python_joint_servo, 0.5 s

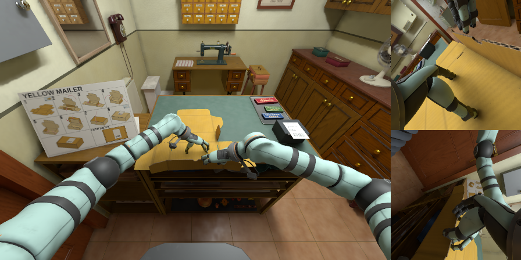R joints 45 52 -51 117 82 -55 -17, 424 -69 79, 34 12 -93, -1 99 12, 40, tips 13 13 105, 18 65 105, 3 66 109. L joints 60 18 -46 58 103 -76 -33, 533 -9 13, 1 -2 -100, -4 100 -2, 81, tips 18 9 102, 18 -88 105, 6 -90 105. Torso joints 293. Base. Head 0 40. Camera 112 -1 566, 72 0 -70, 0 -100 0
right.servo_j([0.788, 0.902, -0.891, 2.042, 1.437, -0.967, -0.304])
right.gripper.move(0.040)
right.move_thumb(0.013, 0.013, 0.105)
right.move_index(0.018, 0.065, 0.105)
right.move_middle(0.003, 0.066, 0.109)
left.servo_j([1.045, 0.316, -0.807, 1.018, 1.791, -1.329, -0.576])
left.gripper.move(0.081)
left.move_thumb(0.018, 0.009, 0.102)
left.move_index(0.018, -0.088, 0.105)
left.move_middle(0.006, -0.090, 0.105)
torso.move(0.293)
base.move(0.000, 0.000, 0.000)
head.move(-0.002, 0.698)

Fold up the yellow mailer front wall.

right.servo_j([0.863, 0.930, -0.904, 2.018, 1.661, -1.028, -0.287])
right.move_middle(0.004, 0.066, 0.106)
left.servo_j([1.037, 0.300, -0.806, 0.978, 1.787, -1.315, -0.607])
left.gripper.move(0.080)
left.move_thumb(0.012, 0.006, 0.102)
left.move_index(0.018, -0.089, 0.104)
left.move_middle(0.002, -0.089, 0.106)
head.move(0.000, 0.697)
